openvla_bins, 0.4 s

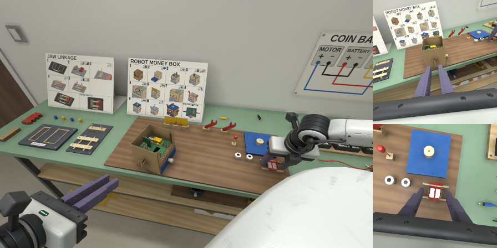R 332 151 629, 6 53 84, 98 13 -15, 64. L -204 154 437, 34 -17 92, 92 25 -29, 20. Base. Head -39 40. Camera 559, 0 -77 -64

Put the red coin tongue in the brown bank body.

128 132 132 128 128 128 47 128 128 128 128 128 128 40 128 128 128 128 128
